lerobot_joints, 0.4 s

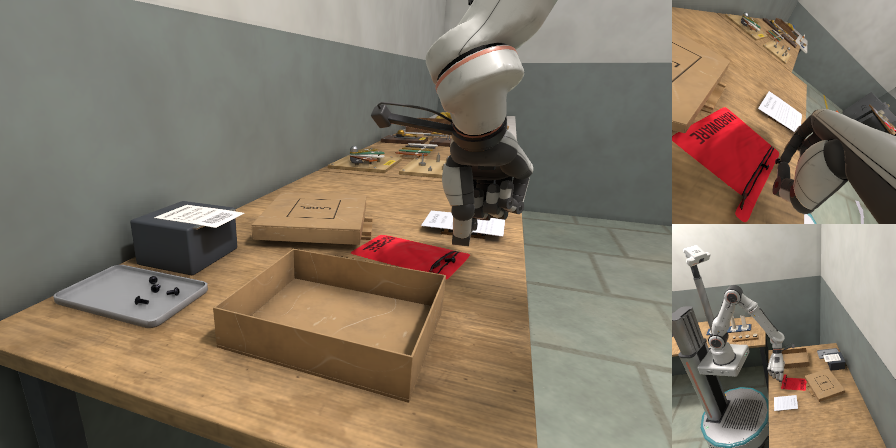R joints -9 23 128 -71 57 123, 492 -75 40, -3 -4 -100, 11 -99 3, 0, tips 25 56 154, 26 76 156, 9 63 89, -14 60 80, -31 60 72. Torso joints 500. Base. Camera 303 551 283, 54 -78 -33, -82 -57 1
{"j1.pos": -9.0, "j2.pos": 23.5, "j3.pos": 128.0, "j4.pos": -71.3, "j5.pos": 57.1, "j6.pos": 122.6, "grip.pos": 0, "thumb_x.pos": 24.7, "thumb_y.pos": 56.3, "thumb_z.pos": 154.0, "index_x.pos": 26.3, "index_y.pos": 76.5, "index_z.pos": 155.9, "middle_x.pos": 9.4, "middle_y.pos": 63.2, "middle_z.pos": 89.2, "ring_x.pos": -14.0, "ring_y.pos": 60.4, "ring_z.pos": 79.8, "little_x.pos": -31.3, "little_y.pos": 59.8, "little_z.pos": 72.2, "t1.pos": 499.9, "forward.pos": 0.0, "left.pos": 0.0, "turn_left.pos": 0.0}

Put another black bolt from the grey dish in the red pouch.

{"j1.pos": -9.4, "j2.pos": 25.4, "j3.pos": 129.8, "j4.pos": -76.1, "j5.pos": 58.6, "j6.pos": 131.4, "grip.pos": 0, "thumb_x.pos": 24.5, "thumb_y.pos": 59.5, "thumb_z.pos": 152.3, "index_x.pos": 26.6, "index_y.pos": 73.8, "index_z.pos": 154.5, "middle_x.pos": 9.4, "middle_y.pos": 62.7, "middle_z.pos": 89.9, "ring_x.pos": -14.2, "ring_y.pos": 60.7, "ring_z.pos": 79.6, "little_x.pos": -30.8, "little_y.pos": 59.8, "little_z.pos": 72.1, "t1.pos": 499.9, "forward.pos": -0.1, "left.pos": 0.0, "turn_left.pos": 0.0}
